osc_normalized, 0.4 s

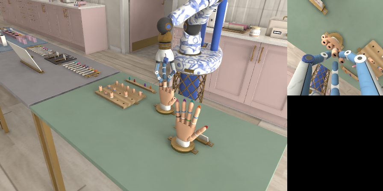R 528 -37 181, 5 8 -100, -19 -98 -8, 25, tips 0 -20 146, 18 10 147, -18 10 146. Base. Camera 1475 207 622, -82 -31 -49, -36 93 2

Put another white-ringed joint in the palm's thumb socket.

[-0.031, -0.273, 0.069, -0.015, 0.017, -0.058, 0.64, 0.000, -0.006, 0.000, 0.000, 0.000, 0.000, 0.000, 0.000, 0.000, 0.000, 0.000, 0.000]
